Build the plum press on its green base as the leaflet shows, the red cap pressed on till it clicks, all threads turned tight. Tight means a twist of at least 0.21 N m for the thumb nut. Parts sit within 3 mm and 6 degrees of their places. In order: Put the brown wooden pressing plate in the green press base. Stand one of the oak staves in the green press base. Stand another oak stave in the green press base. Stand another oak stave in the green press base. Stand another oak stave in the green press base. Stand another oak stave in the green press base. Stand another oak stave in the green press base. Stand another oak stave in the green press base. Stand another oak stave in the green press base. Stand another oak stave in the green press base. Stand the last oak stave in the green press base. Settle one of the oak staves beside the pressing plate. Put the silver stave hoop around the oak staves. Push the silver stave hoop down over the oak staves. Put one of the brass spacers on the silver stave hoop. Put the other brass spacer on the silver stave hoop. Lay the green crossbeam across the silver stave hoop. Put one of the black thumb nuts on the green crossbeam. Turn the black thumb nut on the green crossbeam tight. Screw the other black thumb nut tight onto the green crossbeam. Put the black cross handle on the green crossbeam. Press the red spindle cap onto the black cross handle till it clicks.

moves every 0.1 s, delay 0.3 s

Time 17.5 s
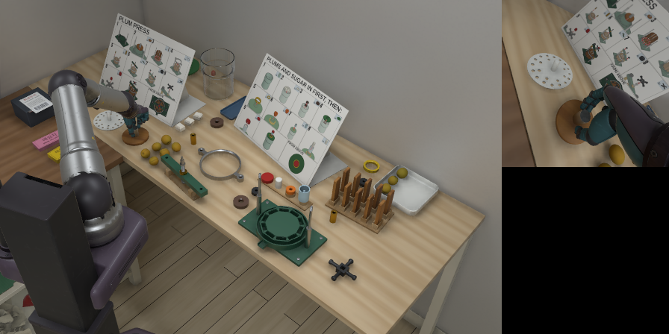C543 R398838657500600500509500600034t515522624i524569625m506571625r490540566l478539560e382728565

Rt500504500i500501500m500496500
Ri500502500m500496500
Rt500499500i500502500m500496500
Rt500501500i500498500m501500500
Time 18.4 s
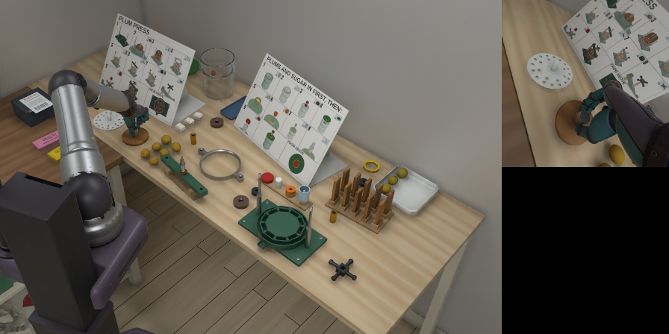C543 R398838657500600500509500600023t515527624i523564625m507564625r490540566l479539559e382728565

R513441488500501500500t501515496i499493498m499493497
R522439480500502500500t501516496i499492498m499492497r500500497l500500498e502450481
R531443472500503500500t501518494i499491497m500492496r500501497l500500498e511447480
R539452465t501519494i499490497m500491496l500500498e521447479
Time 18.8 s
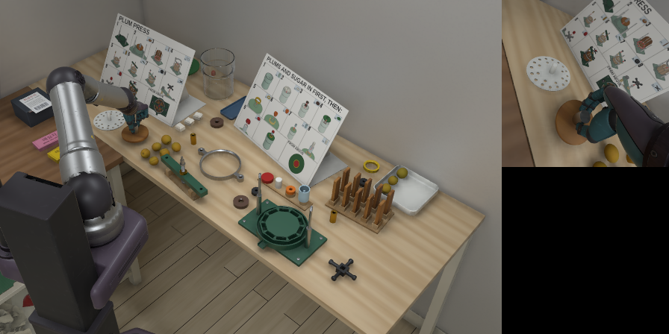C543 R399833657500600500509500600021t515528624i524564625m506564625r490540562l479539556e381724564

R545460459500503500500t501520494i498488497m500490496r500501497l500501498
R549468455
R551474453500503500500
R552479452t502520494r500501499l500501499
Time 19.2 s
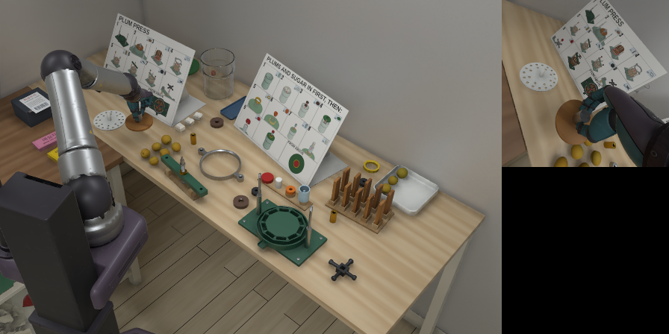C543 R407815650500600500511500599020t515529624i524564625m506563624r490540559l479539553e384707557

R553482452499503500500e554465475
R554483451499503500500e553469472
R554484451500503500500r499501499l500501499e550473470
R554485451500503500500e547476468
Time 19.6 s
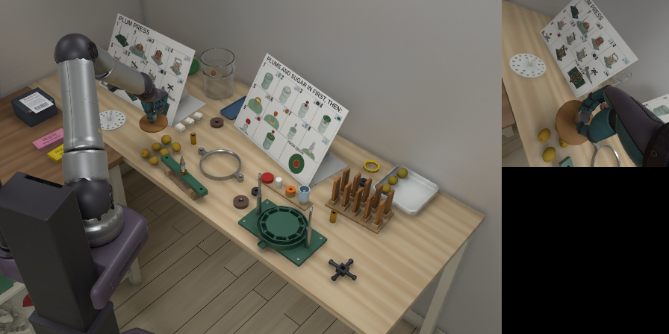C543 R425805634500600501515499599020t515529624i524564626m506563625r490541557l478541552e405688548

R554485451e541480468
R554486451500502500500e532482469
R553486451500503500500e525484471
R553486451
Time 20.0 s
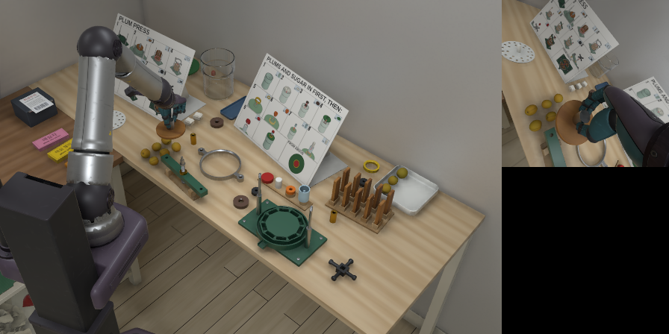C543 R442800620500600500518500598020t515529624i524564626m506563625r490542556l478542551e420680538

R553485451500503500500
R554485451500503500500
R554485451500503500500
R554486451499503500500
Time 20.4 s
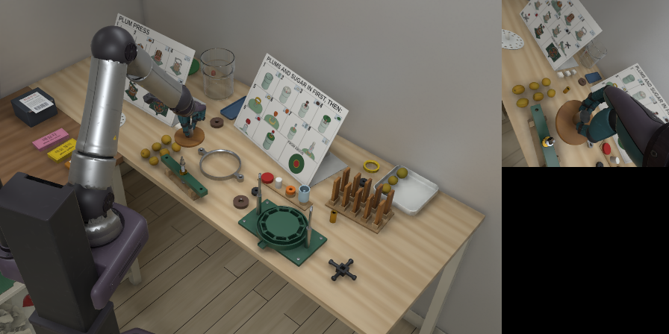C543 R459796605500600501521499598020t515529624i524564626m506563625r490542556l478542551e428675529

R553485451499503500500
R553485451499503500500
R553485451500503500500e512498487
R554485451500503500500e513500489
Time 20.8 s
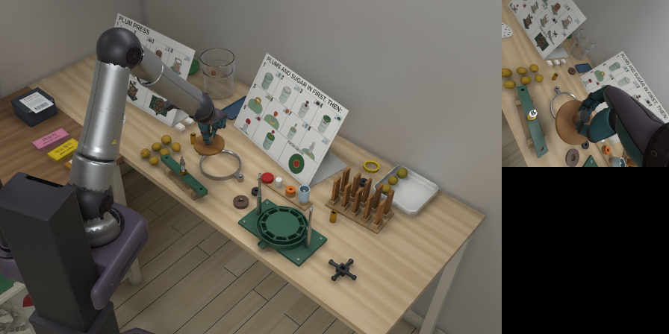C543 R476792590500600500524500597020t515529624i524564626m506563625r490542556l478542551e432672522

R553485452500503500500e514501490
R554486452500503500500e517503491
R553488451500503500500
R554493451500503500500
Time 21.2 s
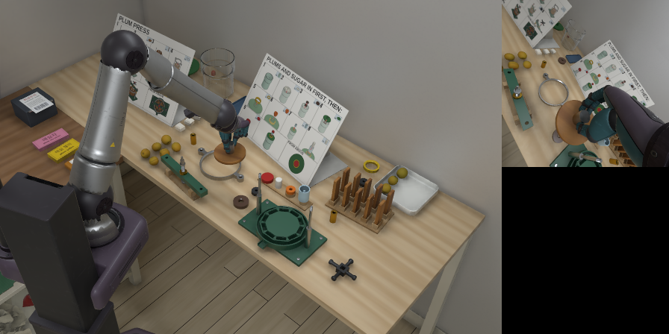C543 R492787576500600500527500596020t515529624i524564626m506563625r490542556l478542551e436672518

R553500451500503500500
R551512454500503500500
R547526457500503500500
R540541464
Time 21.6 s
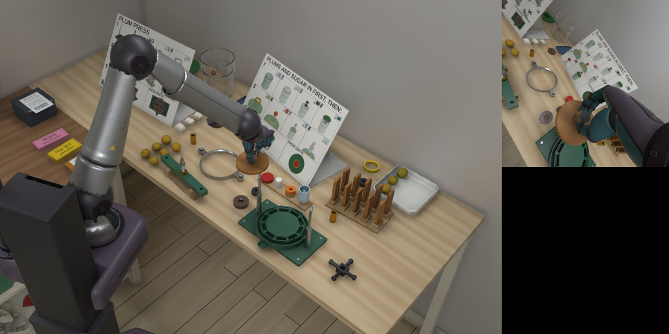C543 R510784561500600500530500595020t515529624i524564626m506563625r490542556l478542551e443674516

R531553471500502500500e547534503
R521562480e545537504
R512567487500502499500e542540505
R506562493
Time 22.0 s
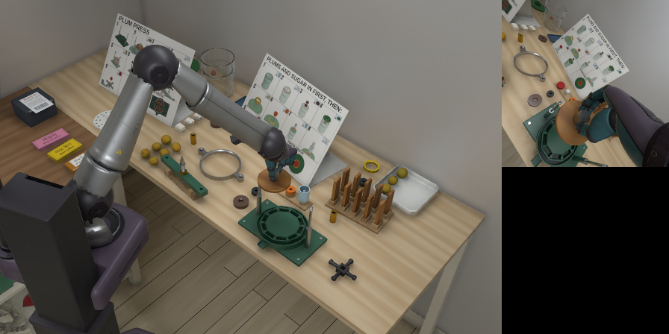C543 R524793548500600500533500595020t515529624i524564626m506563625r490542556l478542551e457682515

R501548496
R500531498
hold
R499506499500500500500
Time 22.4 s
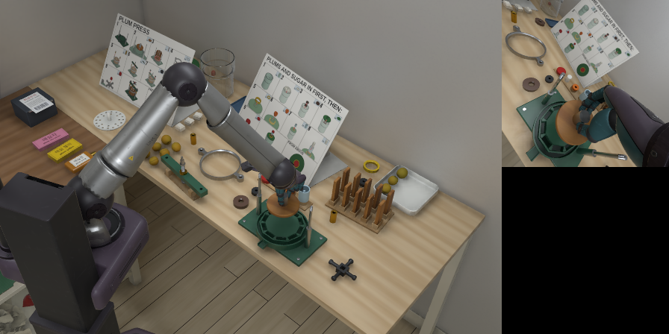C543 R529813544500600500534500594020t515529624i524564626m506563625r490542556l478542551e469693517

hold
hold
hold
Rt503520494i498488496m500491497r500501500
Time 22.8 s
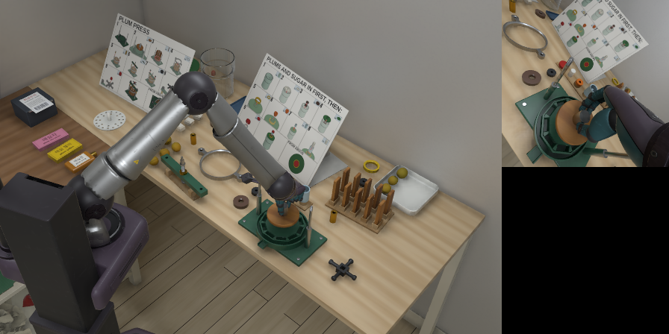C543 R529819544500600500534500594020t515529624i524564626m506563625r490542556l478542551e471696517

hold
R498499500
R497499500
hold
hold
